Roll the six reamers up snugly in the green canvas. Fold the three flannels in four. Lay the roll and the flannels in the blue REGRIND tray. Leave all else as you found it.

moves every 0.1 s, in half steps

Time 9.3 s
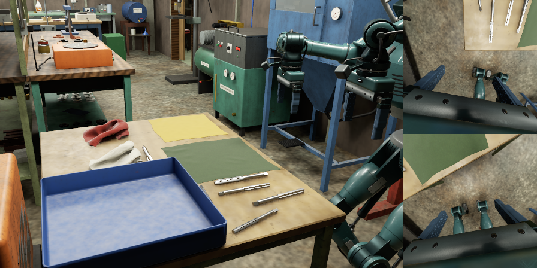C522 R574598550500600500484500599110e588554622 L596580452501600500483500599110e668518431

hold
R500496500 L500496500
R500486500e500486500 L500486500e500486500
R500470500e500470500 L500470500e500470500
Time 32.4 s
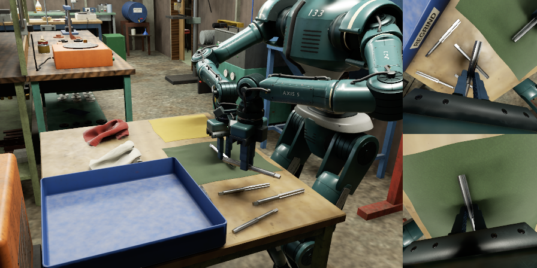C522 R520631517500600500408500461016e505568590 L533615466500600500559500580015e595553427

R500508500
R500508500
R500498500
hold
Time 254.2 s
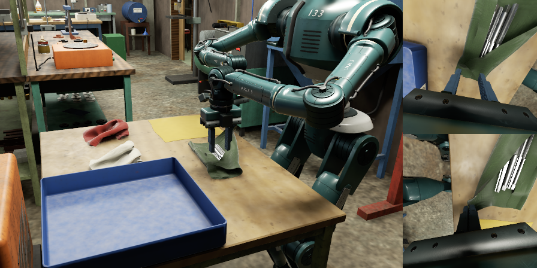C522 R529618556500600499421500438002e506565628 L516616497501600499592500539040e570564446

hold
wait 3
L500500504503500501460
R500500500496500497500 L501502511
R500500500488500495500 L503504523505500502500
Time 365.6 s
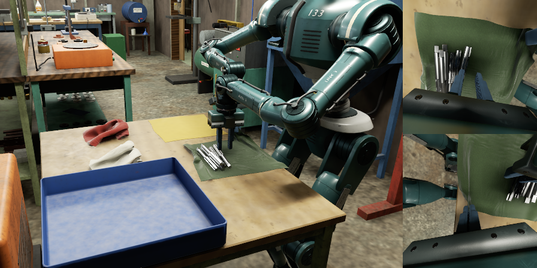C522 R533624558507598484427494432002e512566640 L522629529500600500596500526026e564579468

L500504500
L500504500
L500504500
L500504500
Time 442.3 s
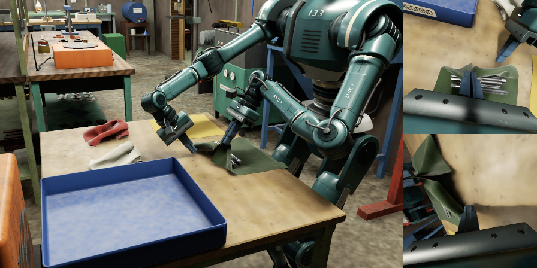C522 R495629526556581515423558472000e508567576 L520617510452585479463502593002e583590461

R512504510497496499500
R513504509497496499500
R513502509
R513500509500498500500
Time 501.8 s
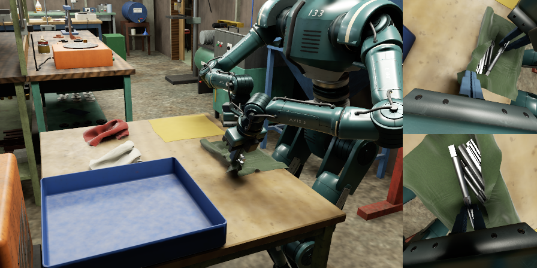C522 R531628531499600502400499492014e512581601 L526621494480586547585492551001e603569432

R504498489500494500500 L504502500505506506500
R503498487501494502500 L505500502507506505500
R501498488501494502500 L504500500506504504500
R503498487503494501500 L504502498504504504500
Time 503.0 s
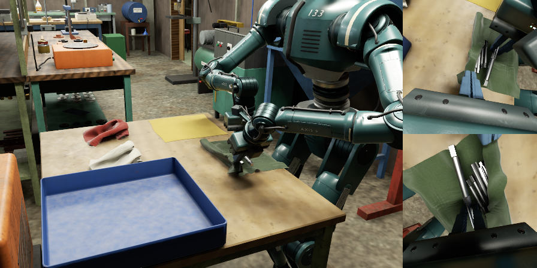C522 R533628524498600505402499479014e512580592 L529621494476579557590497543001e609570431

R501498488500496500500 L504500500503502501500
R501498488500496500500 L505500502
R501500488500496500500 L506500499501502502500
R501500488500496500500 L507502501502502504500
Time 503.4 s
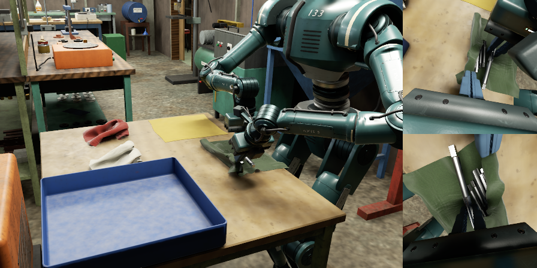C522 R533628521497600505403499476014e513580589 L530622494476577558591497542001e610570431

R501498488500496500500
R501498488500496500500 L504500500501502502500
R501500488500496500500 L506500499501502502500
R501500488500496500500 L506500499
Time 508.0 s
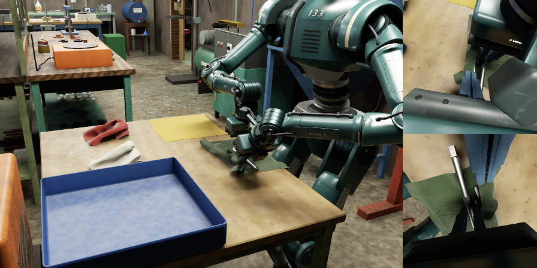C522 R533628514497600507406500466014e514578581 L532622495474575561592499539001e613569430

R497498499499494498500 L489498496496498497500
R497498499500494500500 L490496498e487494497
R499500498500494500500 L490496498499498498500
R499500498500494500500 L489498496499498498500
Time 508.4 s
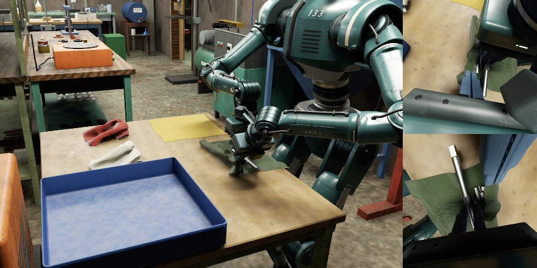C522 R533628513497600507408500462014e513578581 L530621494474576560591499541001e611569430

R497500499500494500500 L489498496498498496500
R497498499500494500500 L489498496498498496500
R496500500499494498500 L489498496498498496500
R496500500499494498500 L488498499498498496500
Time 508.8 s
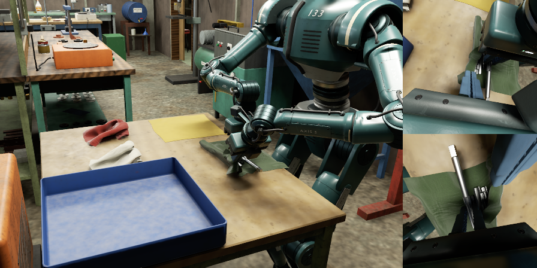C522 R532628513498600507410501457014e513577581 L527621493475577559591497542001e608569431

R496500500500494500500 L488498499498496496500
R496500500500494500500 L490500498498496496500
R495500498500494500500 L489500496498498496500
R495502503 L490498498499498498500
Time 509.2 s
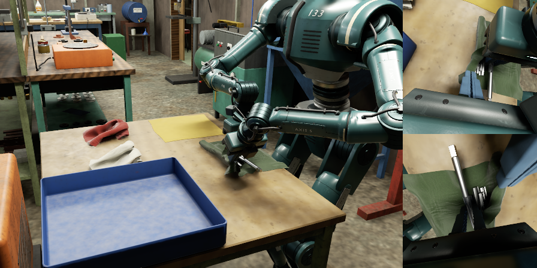C522 R531628513497600507412501453014e513577581 L525621493476578557590495544001e606570431

R494502505500496500500 L490498498499498498500
R494502510 L493500499
R494500510 L496500500
R496500509 L497500499
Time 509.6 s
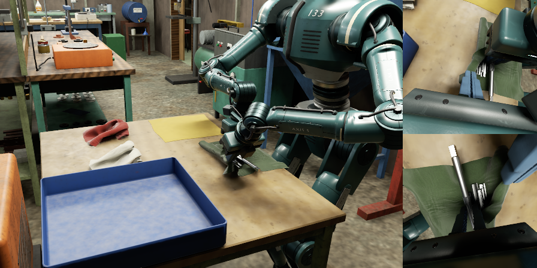C522 R530629515497600507412501452014e512577583 L523621493476579557589495545001e604570432

R496498509
R495498512
R495500512
R496500509
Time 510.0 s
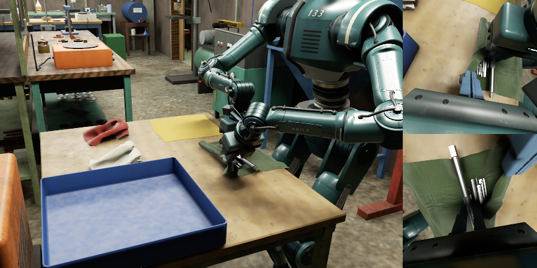C522 R529629517497600507412501452014e511577585 L523621493476579557589495545001e604570432

R496498509
R494498510
R494500510
R494500510 L499500498
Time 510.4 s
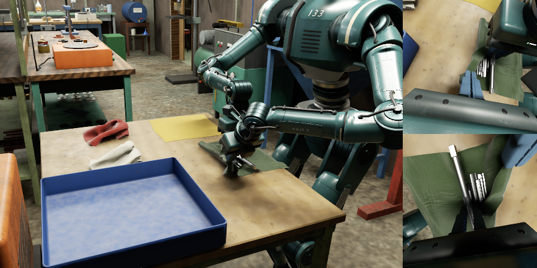C522 R527629519497600507412501452014e510576587 L523621493476579557589495545001e604570432

R495498512
R495498512
R494500510
R496500509
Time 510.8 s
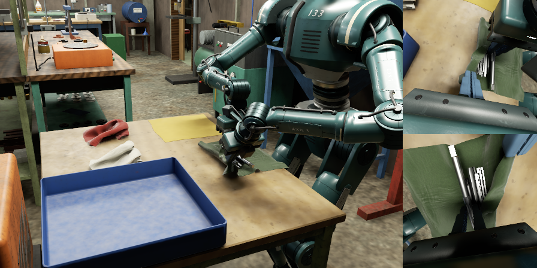C522 R526629522497600507412501452014e510576590 L523621493476579557589495545001e604570432

R496498509
R496498509
R496498506
hold
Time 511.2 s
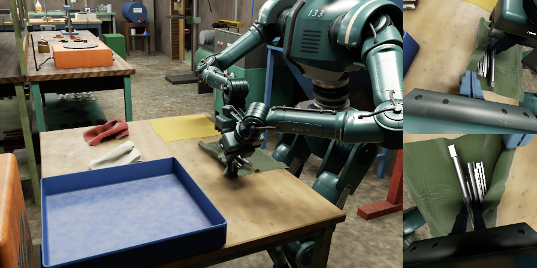C522 R525629523497600507412501452014e509576592 L523621493476579557589495545001e604570432

R500500500 L500500500
hold
hold
hold
R500498500499500498500
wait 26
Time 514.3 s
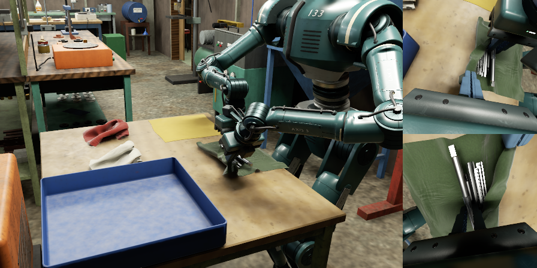C522 R525629523498600507412501452014e509576592 L523621493476579557589495545001e604570432

R497500504
R496500506
R496500509
R496498511
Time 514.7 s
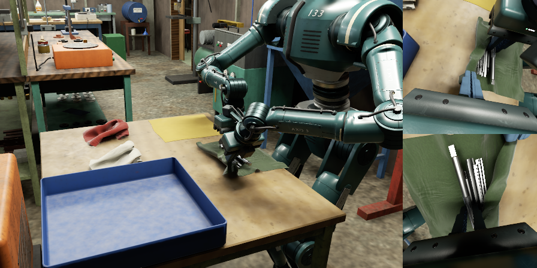C522 R524629525498600507412501452014e509576593 L523621493476579557589495545001e604570432

R495498512
R494500510
R496500509
R496500509
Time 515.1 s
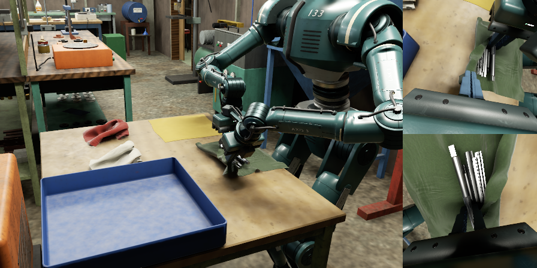C522 R523629527498600507412501452014e508576596 L523621493476579557589495545001e604570432

R494498510
R494498510
R496498509
R496500509e494492510
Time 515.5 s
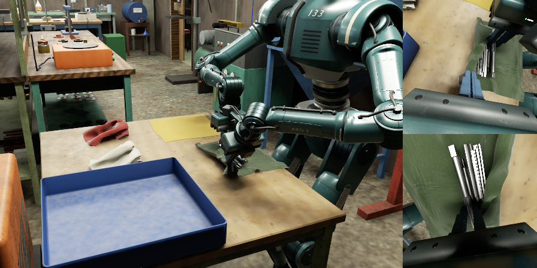C522 R522629529498600507412501452014e508576598 L523621493476579557589495545001e604570432

R497500508
hold
hold
hold
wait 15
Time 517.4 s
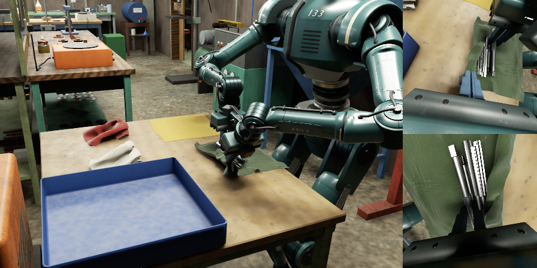C522 R522629530498600507412501452014e507575599 L523621493476579557589495545001e604570432

hold
hold
hold
hold
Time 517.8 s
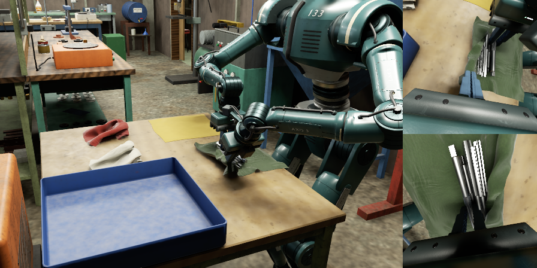C522 R522629530498600507412501452014e507575599 L523621493476579557589495545001e604570432

hold
hold
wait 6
R497498499
hold
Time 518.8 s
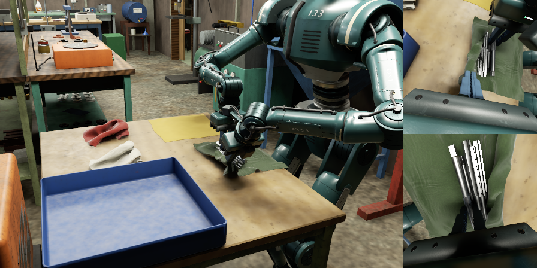C522 R522629530498600507412501452014e507575599 L523621493476579557589495545001e604570432

R497500499
R497500499
R497500499
R497500499
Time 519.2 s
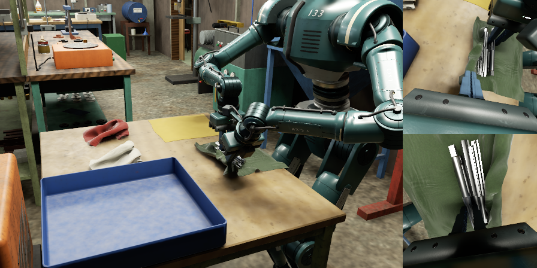C522 R521629530498600507412501452014e507574599 L523621493476579557589495545001e604570432

R499502498
hold
R500498500
hold
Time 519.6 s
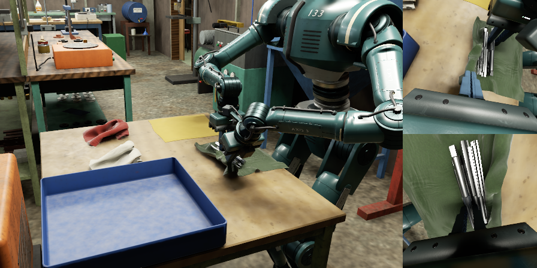C522 R521629529498600507412501452014e507574599 L523621493476579557589495545001e604570432

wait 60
R500500500
R500500500500498500500
hold
R502500499
hold
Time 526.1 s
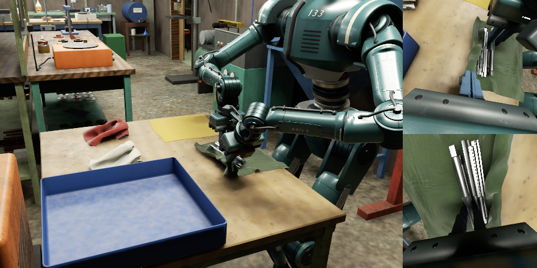C522 R521629529497600507413501451014e507574599 L523621493476579557589495545001e604570432

hold
R500502500
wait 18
R500500500
R500500500498500501500
hold
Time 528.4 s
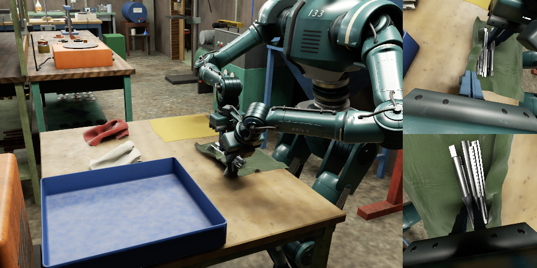C522 R521629529497600506413500451014e507574599 L523621493476579557589495545001e604570432

hold
hold
hold
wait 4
R500500500500502500510
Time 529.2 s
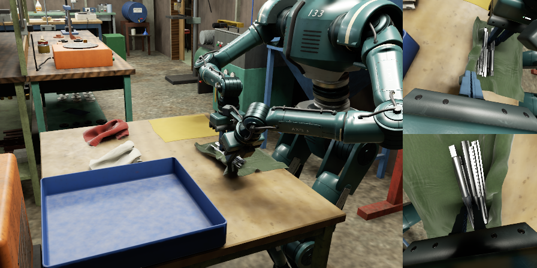C522 R521629529497600506413500451015e507575599 L523621493476579557589495545001e604570432

R500500500500502500505
hold
hold
hold
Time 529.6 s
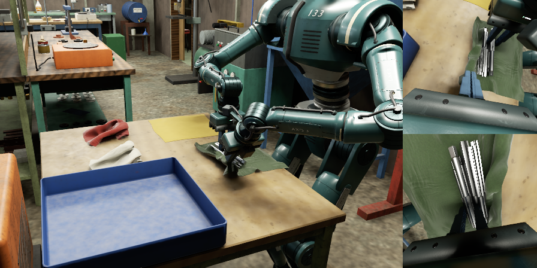C522 R521629529497600506412500452019e507575599 L523621493476579557589495545001e604570432

hold
hold
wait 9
R500500500502500499500
hold
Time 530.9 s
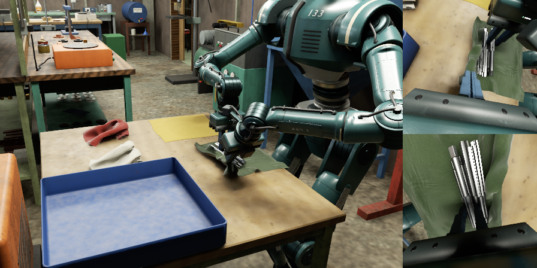C522 R521629529497600506412501452019e507575599 L523621493476579557589495545001e604570432

hold
hold
hold
hold
hold
hold
hold
R500498500
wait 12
R500498500
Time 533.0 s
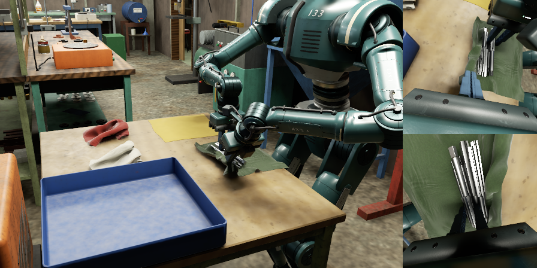C522 R521629529497600507412501452019e507574599 L523621493476579557589495545001e604570432

R500496500
R500492500
R501490502
R499488503
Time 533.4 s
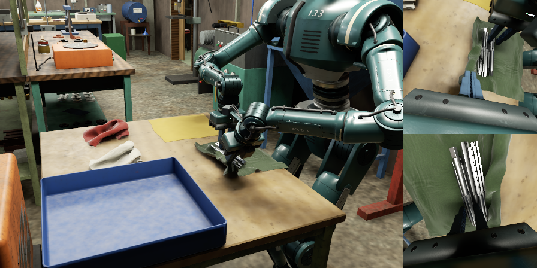C522 R521628530497600507412501452019e507574599 L523621493476579557589495545001e604570432

R496484504500502500500
R493480508497504499500
R491476513495504498500
R491474518494504496500
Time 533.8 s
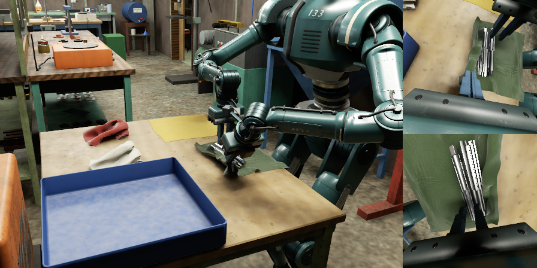C522 R520623531498600505411500454019e506573602 L523621493476579557589495545001e604570432

R491476518494504496500
R493482513495504498500
R495490507
R497496504497502499500
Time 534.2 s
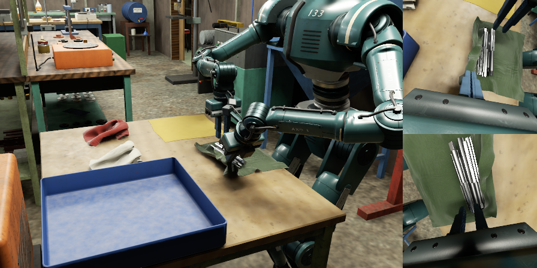C522 R518619534500600501410500456019e505571607 L523621493476579557589495545001e604570432

hold
hold
hold
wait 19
R500500500500500500517
